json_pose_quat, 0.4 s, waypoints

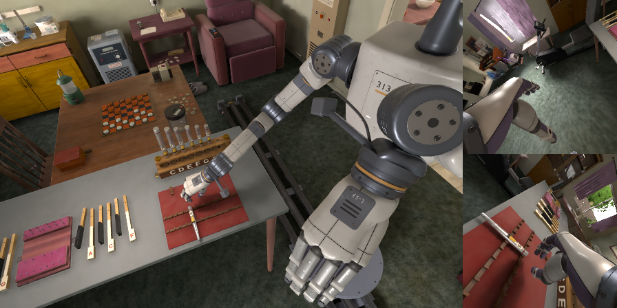R 511 -476 883, 2 -28 -96, 93 -35 12, 25, tips 15 27 124, 24 67 125, 6 67 125, -10 40 66, -22 39 59. L 572 88 1416, 0 0 -100, -100 0 0, 96, tips 15 12 123, 21 -106 124, 4 -106 125, -13 -107 122, -28 -104 102. Base. Camera 748 147 1816, -40 -55 -74, -74 67 -10
{"right": {"position": [0.511, -0.476, 0.883], "rotation": [0.121, 0.818, 0.557, -0.073], "gripper": 0.025, "thumb": [0.015, 0.027, 0.124], "index": [0.024, 0.067, 0.125], "middle": [0.006, 0.067, 0.125], "ring": [-0.010, 0.040, 0.066], "little": [-0.022, 0.039, 0.059]}, "left": {"position": [0.572, 0.088, 1.416], "rotation": [0.000, -0.707, 0.707, 0.000], "gripper": 0.096, "thumb": [0.015, 0.012, 0.123], "index": [0.021, -0.106, 0.124], "middle": [0.004, -0.106, 0.125], "ring": [-0.013, -0.107, 0.122], "little": [-0.028, -0.104, 0.102]}, "base": [0.000, 0.000, 0.000]}

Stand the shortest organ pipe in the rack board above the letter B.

{"right": {"position": [0.556, -0.449, 0.866], "rotation": [0.041, 0.833, 0.551, 0.028], "middle": [0.006, 0.066, 0.125]}}
